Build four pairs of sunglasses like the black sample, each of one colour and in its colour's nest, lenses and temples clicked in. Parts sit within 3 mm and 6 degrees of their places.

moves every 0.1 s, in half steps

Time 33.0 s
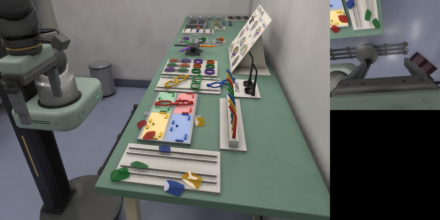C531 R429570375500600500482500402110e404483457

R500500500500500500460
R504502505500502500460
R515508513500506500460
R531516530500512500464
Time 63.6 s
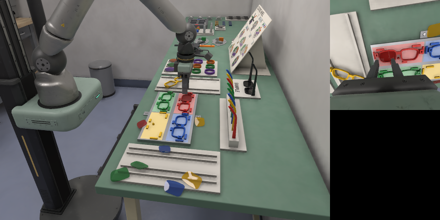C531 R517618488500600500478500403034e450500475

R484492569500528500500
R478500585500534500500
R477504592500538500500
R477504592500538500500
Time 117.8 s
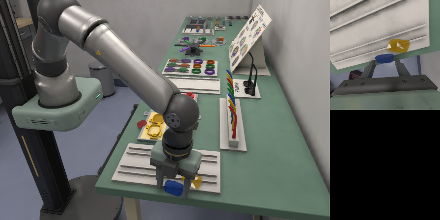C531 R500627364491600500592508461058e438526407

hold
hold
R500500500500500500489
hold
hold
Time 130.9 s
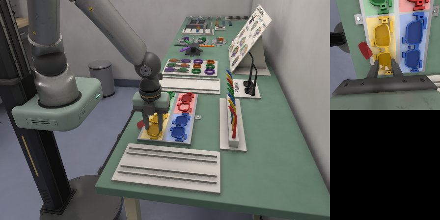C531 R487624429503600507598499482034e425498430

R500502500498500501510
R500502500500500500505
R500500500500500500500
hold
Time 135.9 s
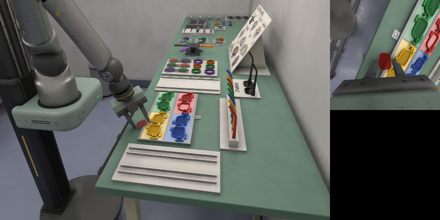C531 R475626440532594514587465536043e408495428

hold
hold
hold
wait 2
R501486502
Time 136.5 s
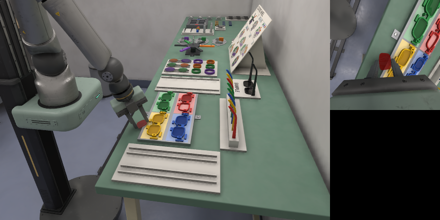C531 R475626440532594514587465536034e408495428

R501474502503504501500
R507466506504520505500
R516466510509540509500
R524478518513558514500
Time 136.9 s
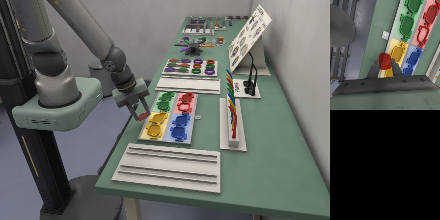C531 R477619442530594512592468520034e405491434

R528492518514572516500
R532498521514578516500
R530500521513578514500
R529502520513578514500
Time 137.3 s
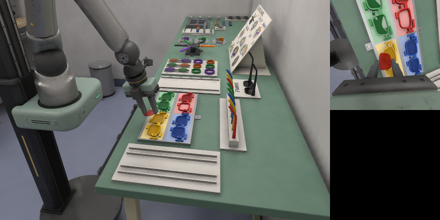C531 R483619446525597507590479462034e416488446

R532500521510580513500
R532500521510580511500
R530500521509580509500
R530500521506582508500
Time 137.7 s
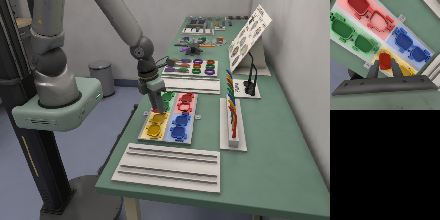C531 R491619451518598500545492411034e425489456

R531500523506582508500
R530500521505582506500
R529500520503582505500
R531500523502580504500
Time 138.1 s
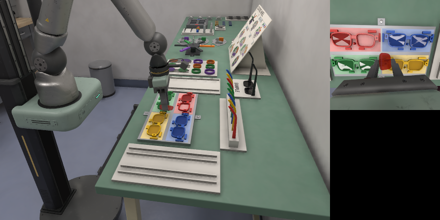C531 R498618456511599494484496401034e433490466

R532502522501582502500
R529502520500582500500e529514535
R529500520497582499500e528516536
R529500520497582499500
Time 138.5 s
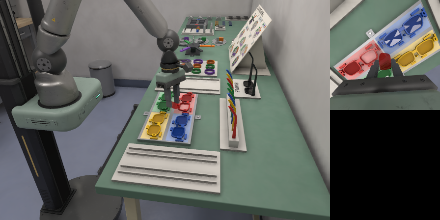C531 R505619460505599488429495430034e440494474

R532500522497582497500
R532498521493582494500
R530500521493580494500
R526500519493574494500
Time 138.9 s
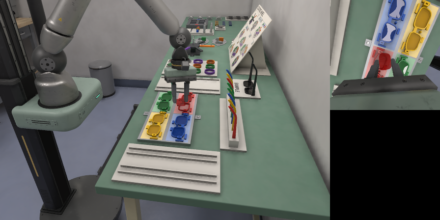C531 R511619465499598482401496485034e446498485

R525500515493566494500
R517500512493546494500
R510500507494528496500
R505500502499514498500
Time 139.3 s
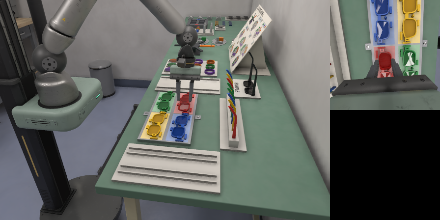C531 R515618467496598479401499516034e450502492

hold
R500500500500500500500
hold
hold
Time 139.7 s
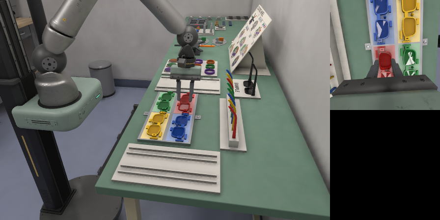C531 R515619467495598479401499517034e450502492

R499508503500502500500
R498516505500506500500
R499520503
R500520500498502501500
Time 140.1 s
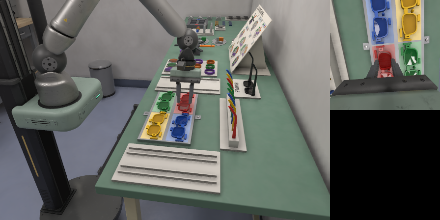C531 R515621468495598479402499520034e451504493

R499516498498502501500
R500510500
R499504498
R500502500502500499505
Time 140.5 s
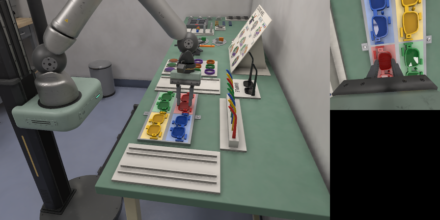C531 R515624468494597478402499521034e453505493

hold
R500500500500500500500
hold
hold
hold
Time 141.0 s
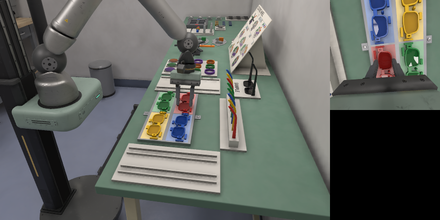C531 R515624468495598479402499521039e453505493

R500496500
R500494500
R500496500506500499500
R499500498512500497500
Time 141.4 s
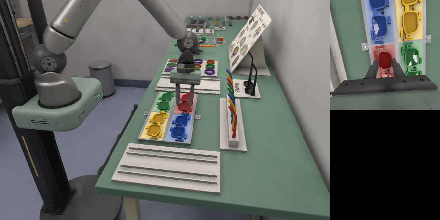C531 R515623468495598482402499521039e452504492

R498502496520500495500
R499504498526500495469
R503502497522500494500
R502500499515500495500
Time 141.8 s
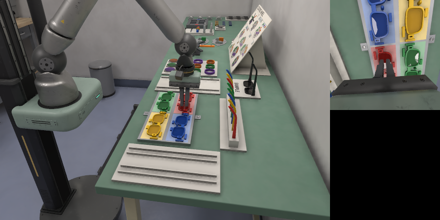C531 R515624467499600498402500520007e452502483

R500504500
R499508498
R500510500
R500512500
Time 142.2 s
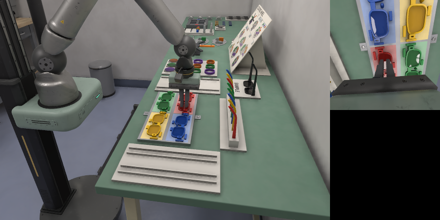C531 R515625467500600500402500520007e452502481

R500516500
R500522500
R500526500
R500528500
hold
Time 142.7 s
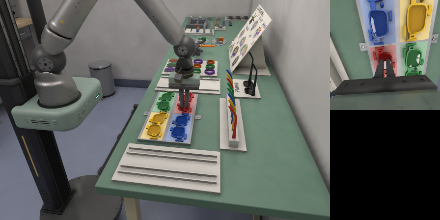C531 R515625467500600500402500521007e452502481

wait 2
R500514500
R503498497500496500500
R516476486500474500500
R531456472500452500507
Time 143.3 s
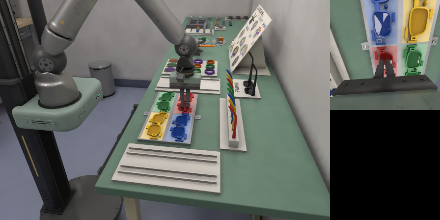C531 R515624467500600500401500516007e452502479

R544458462500432500500
R550472455499420498500
R553482453499414498500
R553484453500414500500
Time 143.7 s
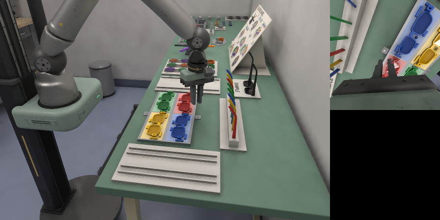C531 R527616456501600500411501455014e454504470

R553484453500414500500
R553484453499414498500
R550486455499420498500
R543488460499428498500
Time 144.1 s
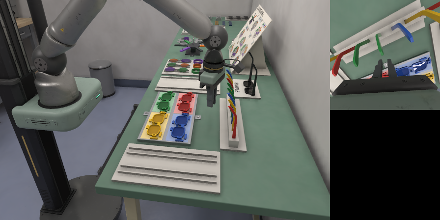C531 R538612446501600500456500410014e459510460

R531490472499448498500
R519494484497468499500
R510498493
R504500498500496500500
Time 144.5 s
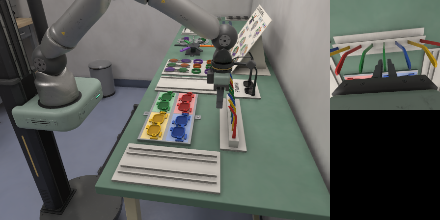C531 R543611442502600499482500402014e461513456

R500500500
hold
R502500499
R510500498
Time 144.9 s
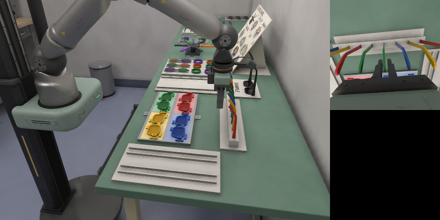C531 R543611441502600500483500402014e461513456

R521500497
R535500495
R544502491
R538502491
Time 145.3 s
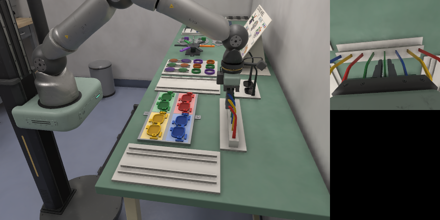C531 R551611440502600500483500402014e466519455

R526500495
R513498499
hold
R500500500
R500500500502500499486
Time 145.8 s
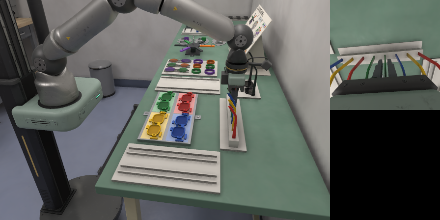C531 R554610439502600500483500402014e469522455

hold
R499500498
hold
hold
hold
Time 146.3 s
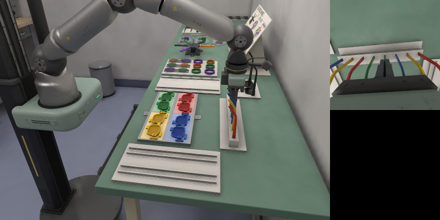C531 R554611439502600500483501402003e468522454

R500490500
R500478500
R500468500
R500464500
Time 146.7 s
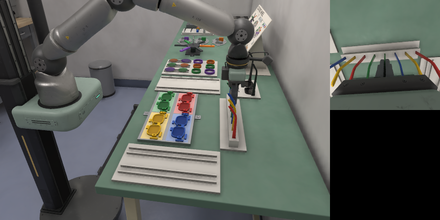C531 R554605439502600500483501402003e467521454

R500468500
R498478501
R489490505
R474498510
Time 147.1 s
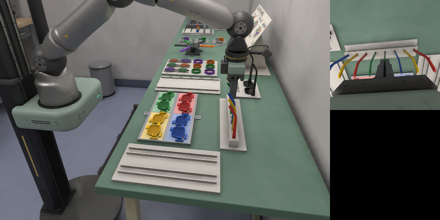C531 R552601440502600500483501402003e466518455

R453502517
R433504527
R416504532
R409504536
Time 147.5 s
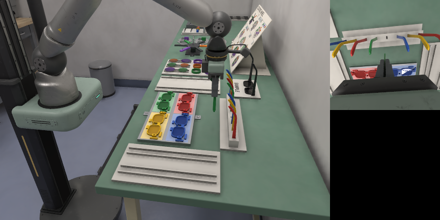C531 R536602446503600500483501402003e455507458

R405504537499500503500
R405506537
R404506536502502504500
R406504535
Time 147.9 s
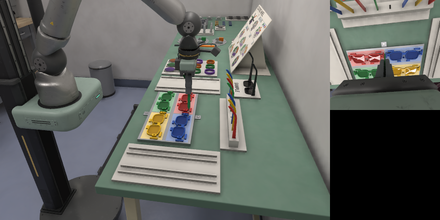C531 R515603455501600500482500402003e441495463

R414504533
R425504528
R447504520
R468502512
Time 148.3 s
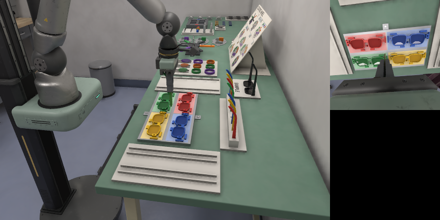C531 R500604460501600500482501402003e430489466

hold
R496500502
hold
hold
R489502501
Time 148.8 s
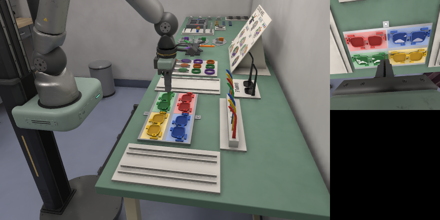C531 R499604461501600501482501402003e429489467

R479504503499500503500
R478506506
R483508506
R490506502
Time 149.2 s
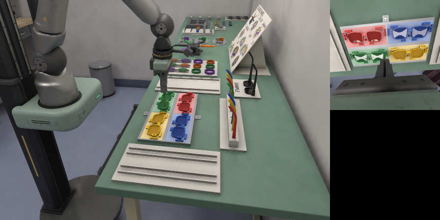C531 R495606462499600500482500402003e427488467

R497506499
R500506500
R500506500
R500510500
